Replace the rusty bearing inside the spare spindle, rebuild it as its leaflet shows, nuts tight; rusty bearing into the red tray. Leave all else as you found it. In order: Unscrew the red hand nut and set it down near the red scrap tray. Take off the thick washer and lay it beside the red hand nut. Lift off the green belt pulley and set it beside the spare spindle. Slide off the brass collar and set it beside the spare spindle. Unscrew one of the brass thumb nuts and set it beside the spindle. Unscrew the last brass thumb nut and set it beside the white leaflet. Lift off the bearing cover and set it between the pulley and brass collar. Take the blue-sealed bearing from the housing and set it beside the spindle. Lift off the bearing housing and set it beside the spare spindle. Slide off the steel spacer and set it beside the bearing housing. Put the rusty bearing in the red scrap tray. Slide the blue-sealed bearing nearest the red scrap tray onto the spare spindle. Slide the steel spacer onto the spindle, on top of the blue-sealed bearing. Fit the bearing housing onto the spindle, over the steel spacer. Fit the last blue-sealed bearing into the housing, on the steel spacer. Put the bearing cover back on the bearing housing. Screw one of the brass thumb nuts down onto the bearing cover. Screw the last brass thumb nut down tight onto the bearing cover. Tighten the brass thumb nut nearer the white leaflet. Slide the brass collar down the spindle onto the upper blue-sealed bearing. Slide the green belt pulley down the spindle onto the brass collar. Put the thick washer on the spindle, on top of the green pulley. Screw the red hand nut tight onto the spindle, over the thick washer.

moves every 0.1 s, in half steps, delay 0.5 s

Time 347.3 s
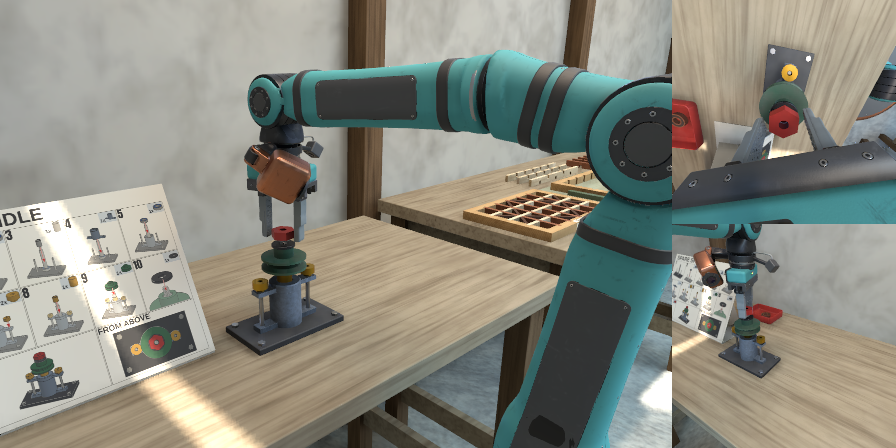C518 R476581475499600500595501468052

R500500500500496500490
R500500500500500500490
R500500500500534500490
R500500500500578500500
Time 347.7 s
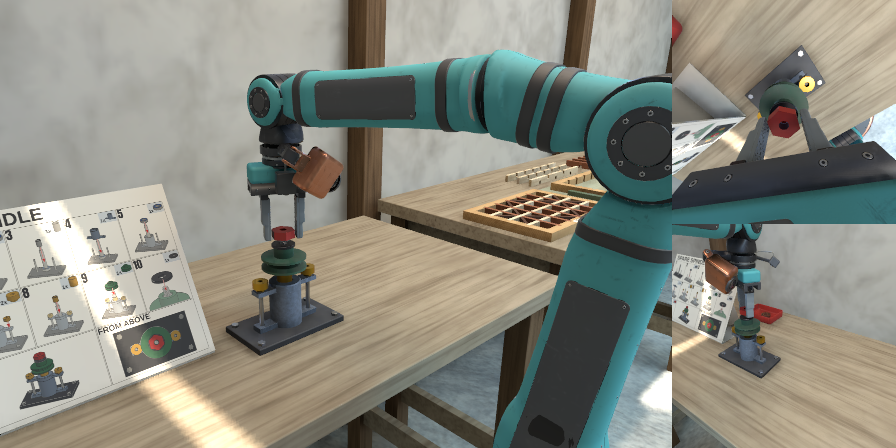C518 R476581475500600500595500530037

R500500500500622500500
R500500500500646500500
R500500500500656500500
R500500500500660500500
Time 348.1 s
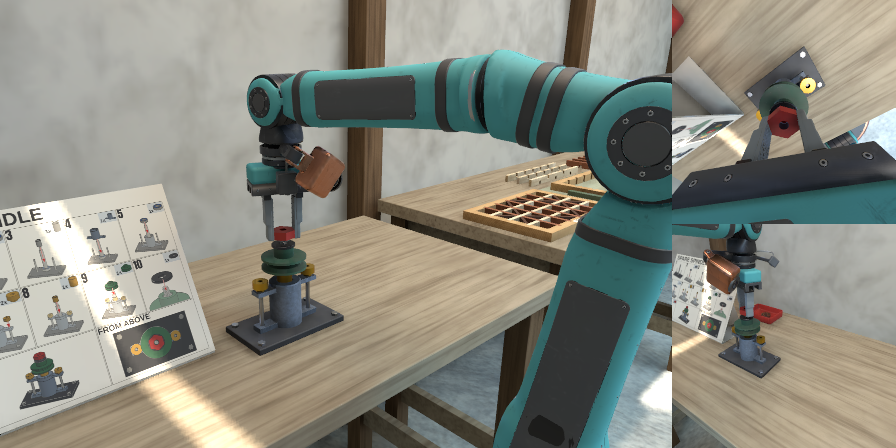C518 R476581475500600499594500533035

R502500499500660500500
R502500499500660500500
R501500499500660500500
R501500498500660500500
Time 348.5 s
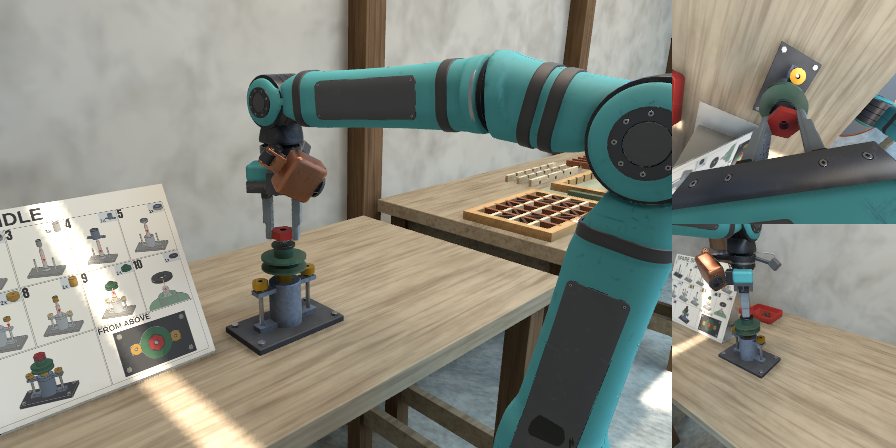C518 R476581475500600500597500476035

R501500498500660500500
R502500498500660500500
R502500498500660500500
R501500498500658500500
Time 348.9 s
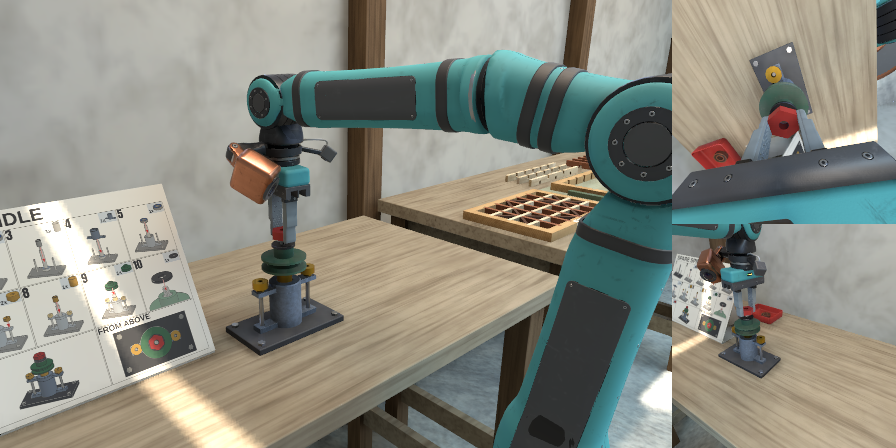C518 R476581475500600500548500412035

R501500497500658500500
R502500499500658500500
R501500498500660500500
R501500498500660500500
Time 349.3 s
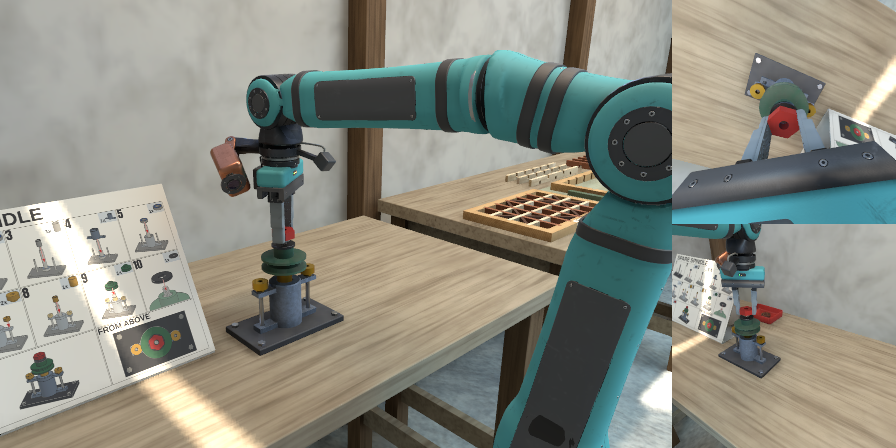C518 R476581475500600501467500406035

R501500498500660500500
R500500498500660500500
R500500498500660500500
R501500497500658500500
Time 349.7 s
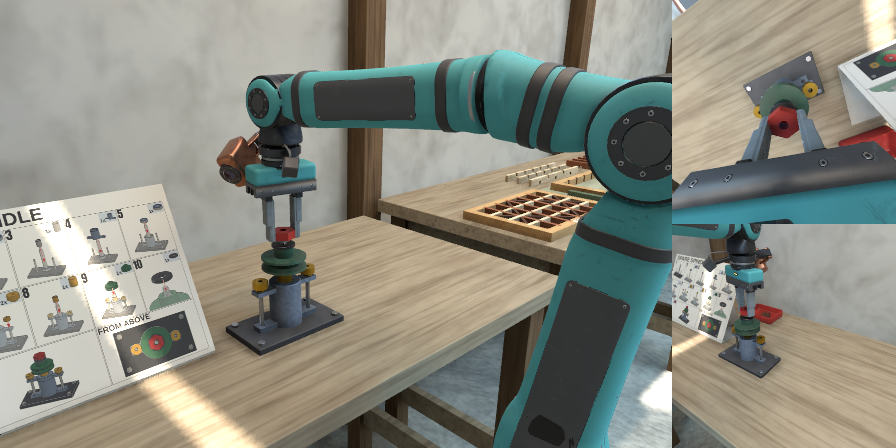C518 R476581475500600500408500460035

R501500497500658500500
R500500497500658500500
R500500497500660500500
R501500498500634500500
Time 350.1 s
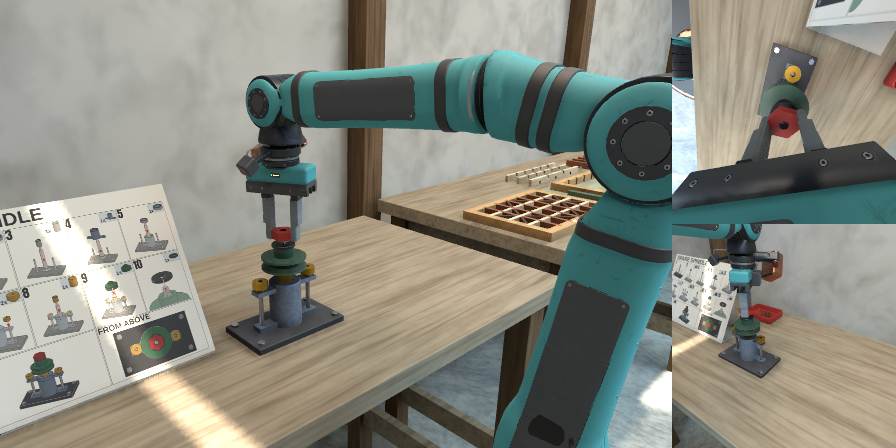C518 R476581475501600500409501542035

R500500498500590500500
hold
R500500498500518500500
hold
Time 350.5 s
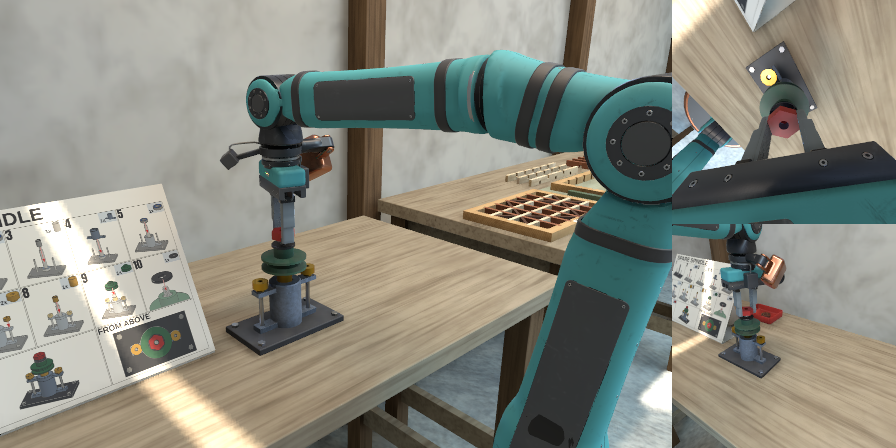C518 R476581475500600500469500595035

hold
hold
hold
R500500498500500500517
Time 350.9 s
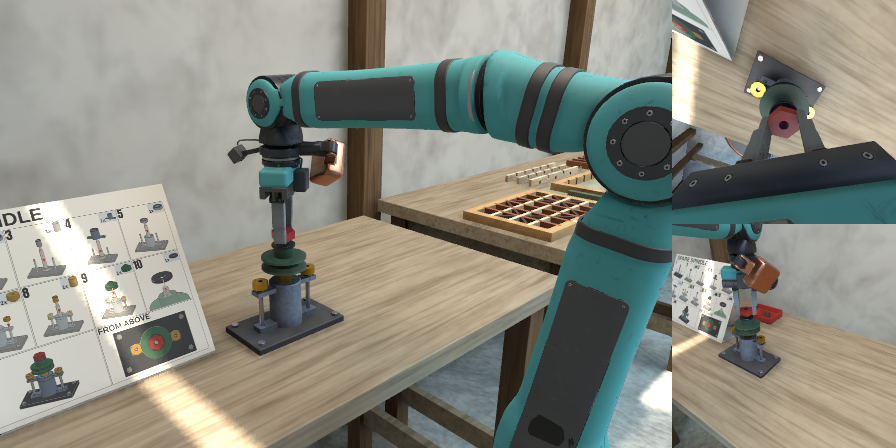C518 R476581475500600499517500599035

hold
hold
hold
R502500500500476500500
R502500500500432500500
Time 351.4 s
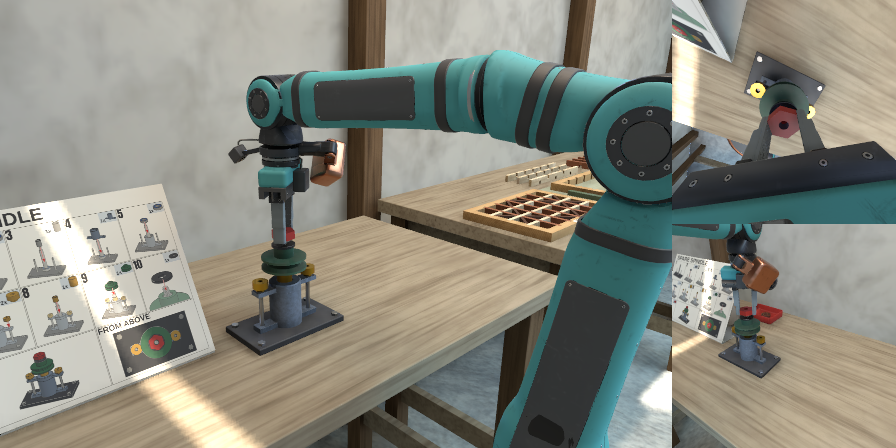C518 R476581475500600499519500598035

R502500500500388500500
R502500498500358500500
R500500498500346502500
R501500498499342502500
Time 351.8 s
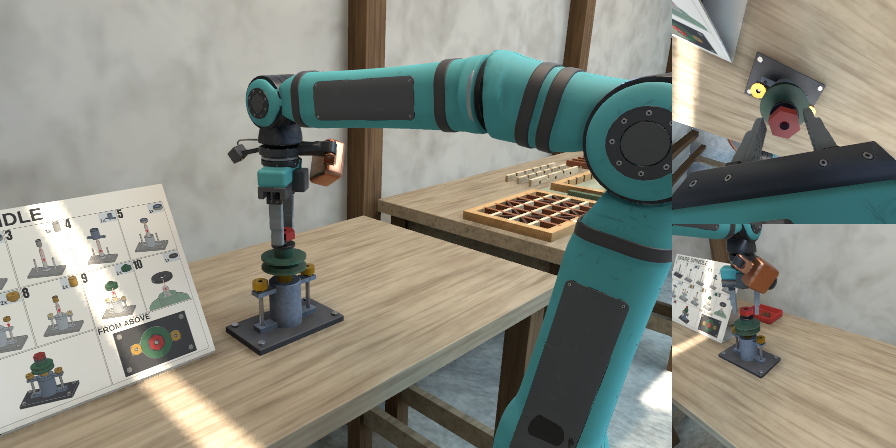C518 R476581475500600499518501598052

R501500498501342503500
R501500498502342501500
R502500499501340502500
R502500499500340500500
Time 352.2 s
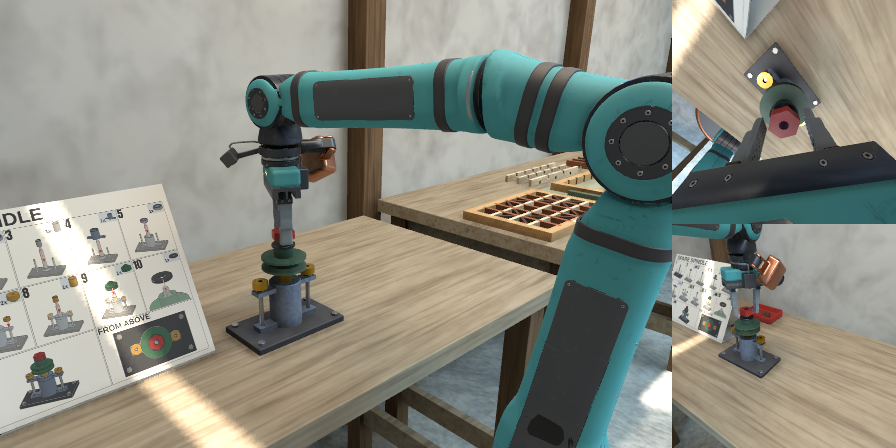C518 R476581475501600499465501594052

R502500499500340500500
R502500500500342500500
R500502500500342502500
R501502498499342502500
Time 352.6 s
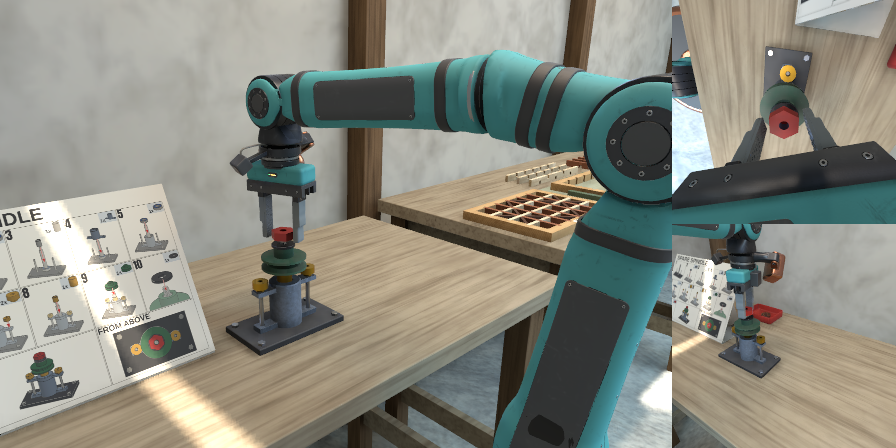C518 R476581475500600500408500538052

R501502498499340502500
R501500499500340500500
R502500499500340500500
R500500500500342500500
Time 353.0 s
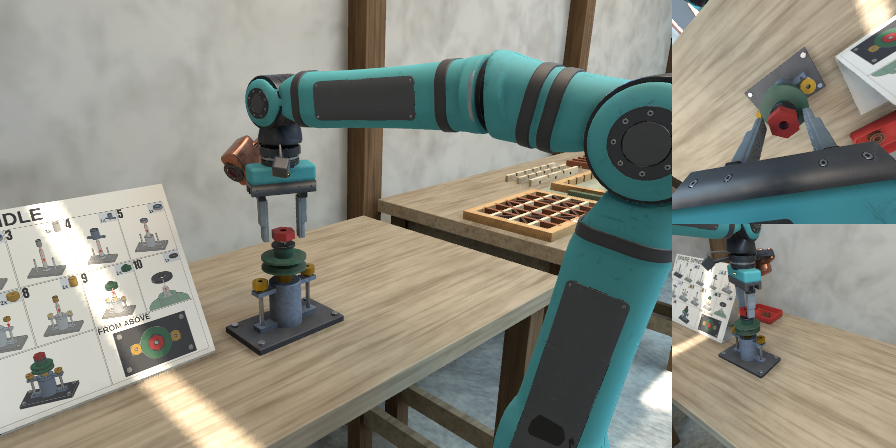C518 R476581475501600500410501457052

R500500500500342500500
R500500500500342500500
R500500498500340500500
R501500498498340499500
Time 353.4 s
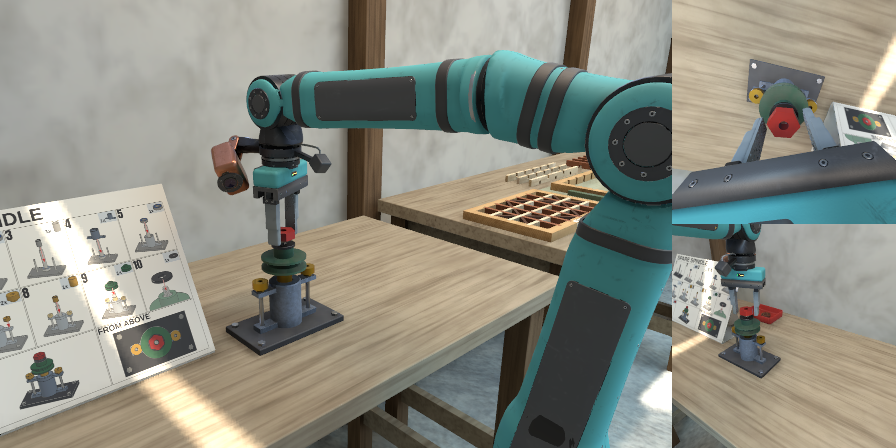C518 R476581475500600500471500404052

R501500498498340499500
R502500499499342498500
R502500499500342500500
R501500497500358500500
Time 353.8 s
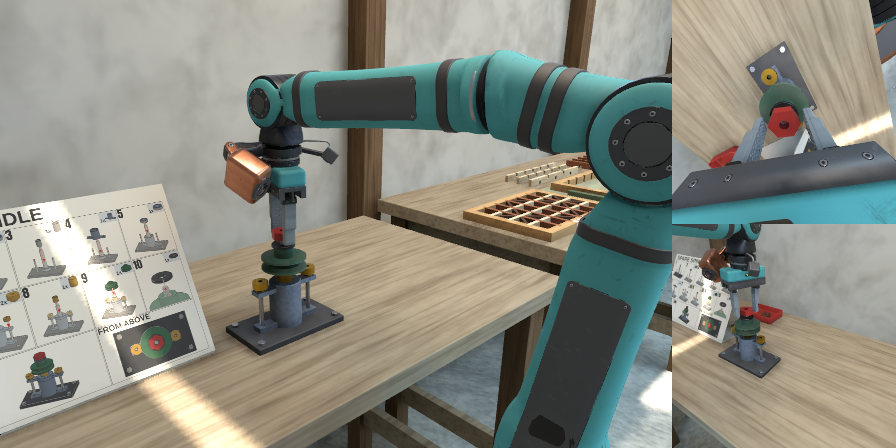C518 R476581475499600501551501414052

R502500498500400500500
R500500498500444500460
R500500500500478500460
R500500500502494501460
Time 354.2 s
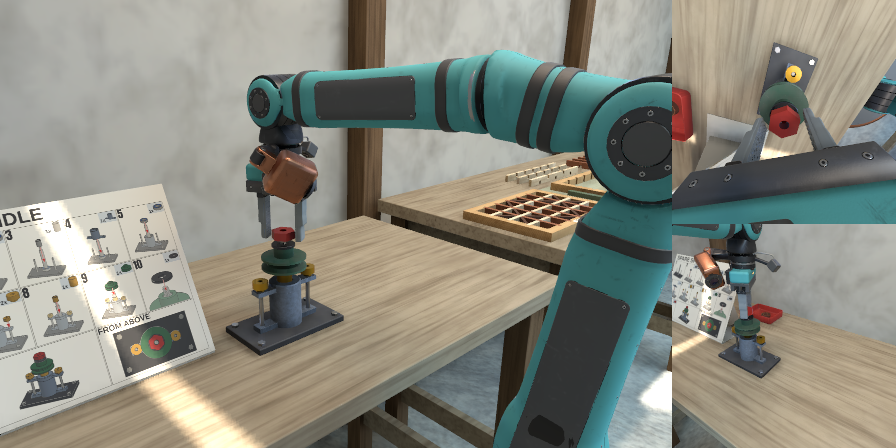C518 R476581475500600500598500480052

R500502500502500501490
R500502500502518501490
R500502500500560500490
R500502500500604500500
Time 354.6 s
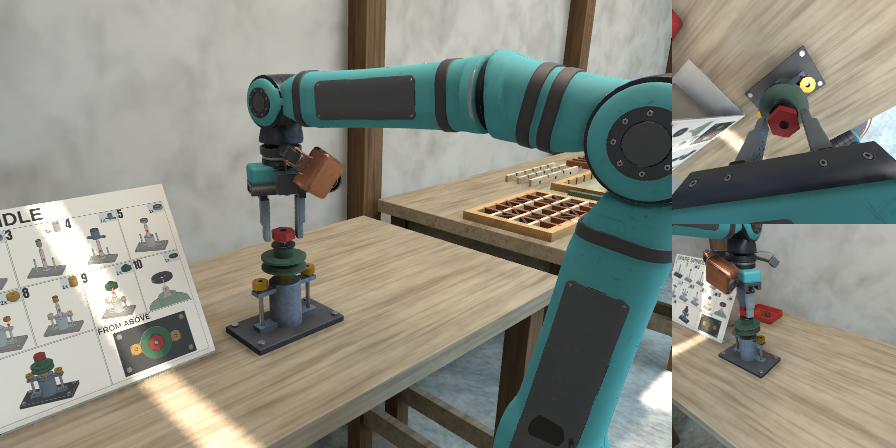C518 R476581474500600499595501532037

R500502500501638498500
R500502500500654498500
R500502500500658500500
R500502500500660500500
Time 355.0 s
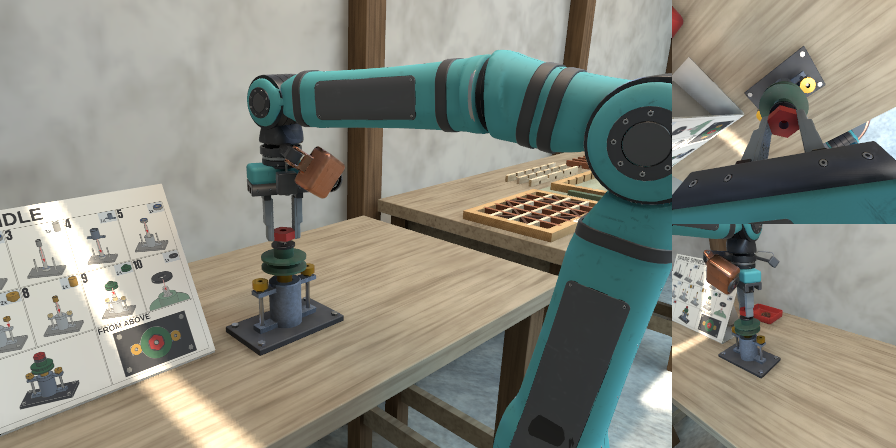C518 R476581474500600499595501530035

R502502499500660500500
R502502499500660500500
R501502498500660500500
R501502498500660500500
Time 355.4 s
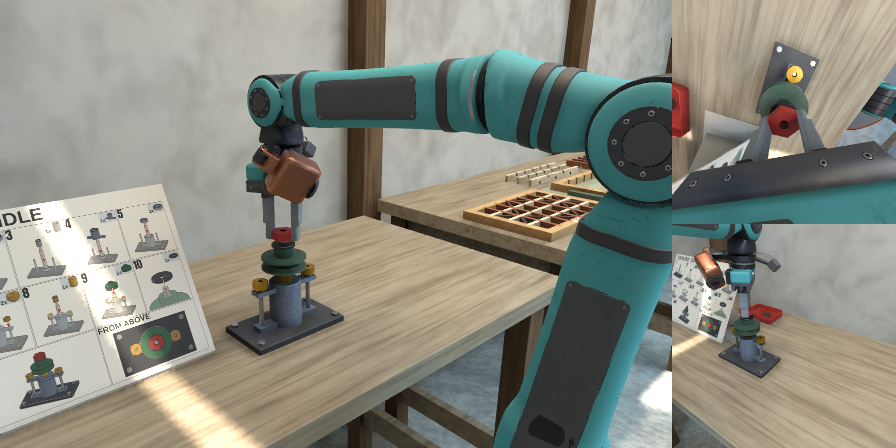C518 R476581475499600500593500464035

R502502499500660500500
R502502498500660500500
R502502498500658500500
R501502497500658500500
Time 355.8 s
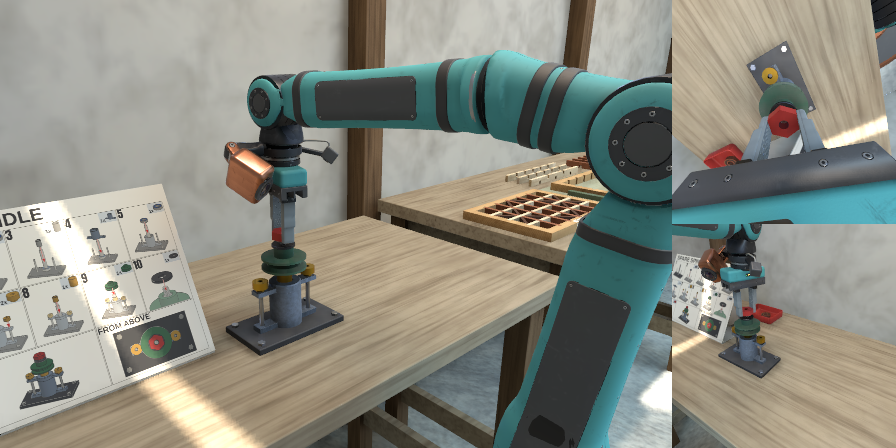C518 R476581475499600500536500407035

R502502499500658500500
R501502499500660500500
R501502498500660500500
R501502498500660500500
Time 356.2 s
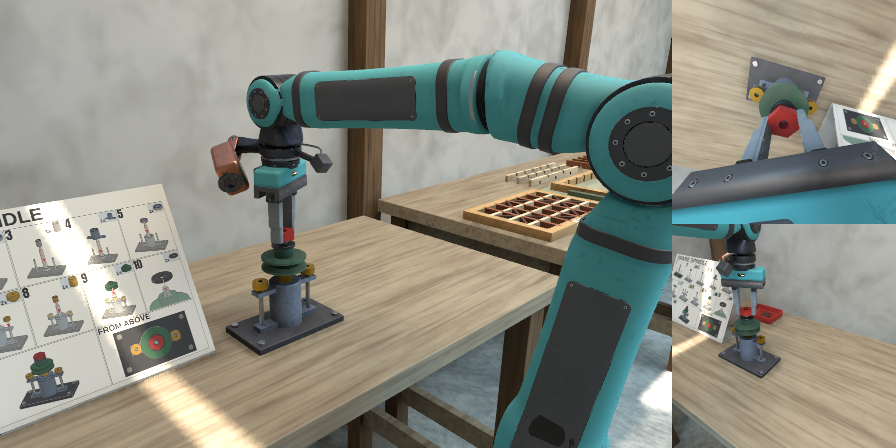C518 R476581475500600501455500411035

R500502498500660500500
R500502498500658500500
R501502498500658500500
R501502497500658500500
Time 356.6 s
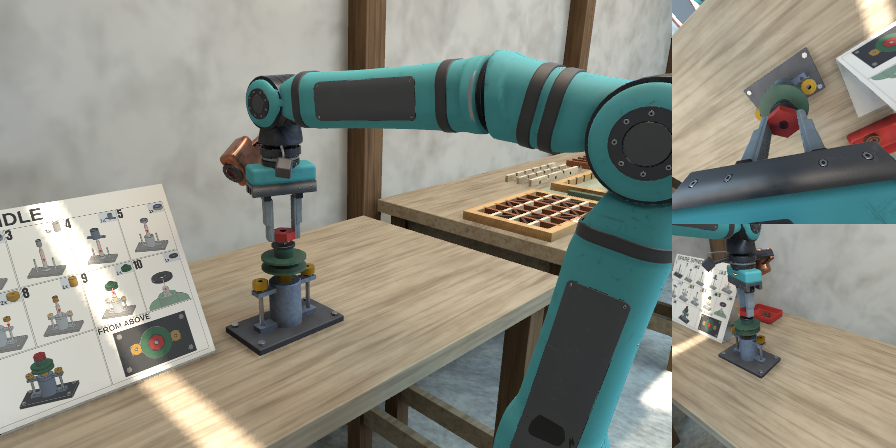C518 R476581475500600501404500472035

R500502497500660500500
R500502497500660500500
R499502497500650500500
R501502498500608500500
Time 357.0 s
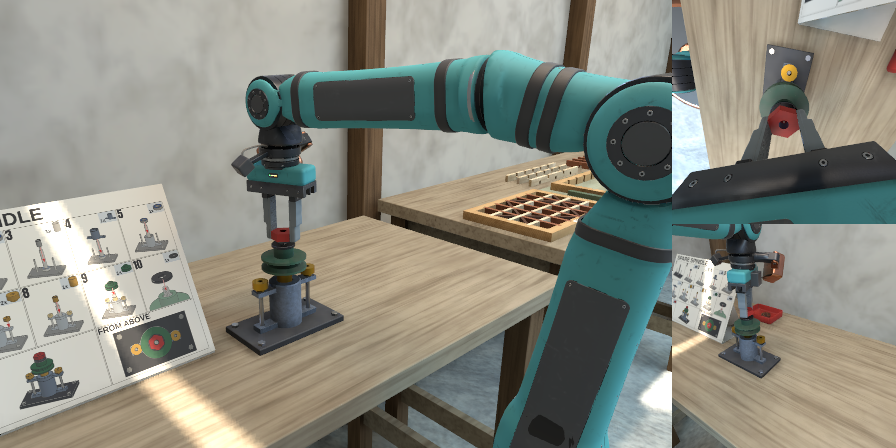C518 R476581475501600500415500552035

R500502498500564502500
hold
hold
hold
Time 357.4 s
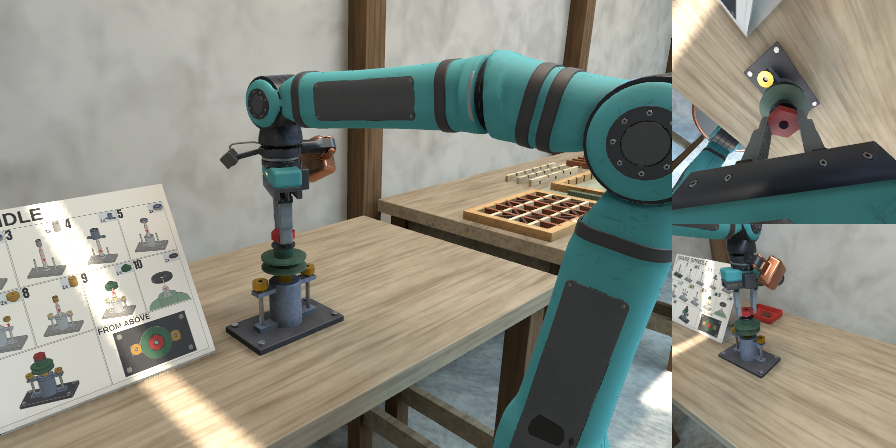C518 R476581475501600500481500598035

hold
R500500498500500500517
hold
hold
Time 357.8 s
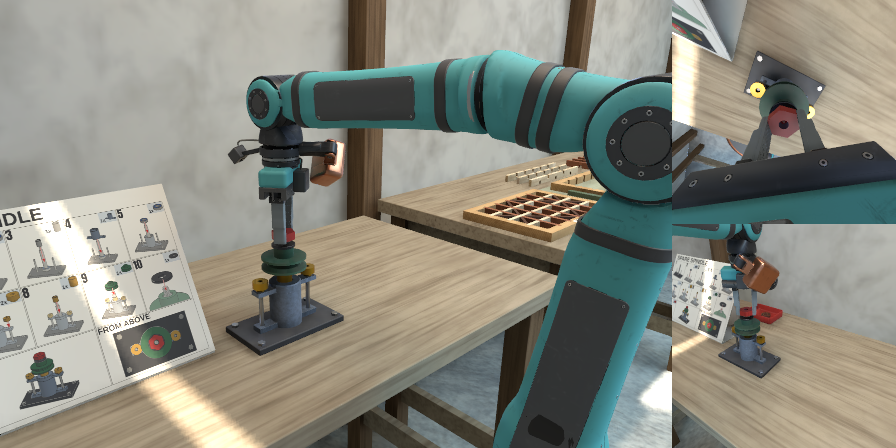C518 R476581475500600499518500598035

hold
R502500500500490502500
R502500500500450502500
R502502500500404502500
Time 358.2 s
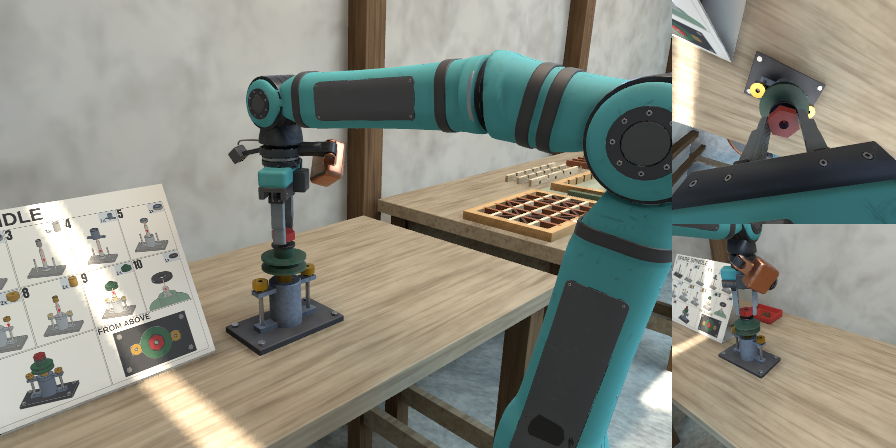C518 R476581475501600499519500598050

R500502498500368500500
R500502498500350500500
R500500498502344500500
R501500498502342501500
R501500498502340501500
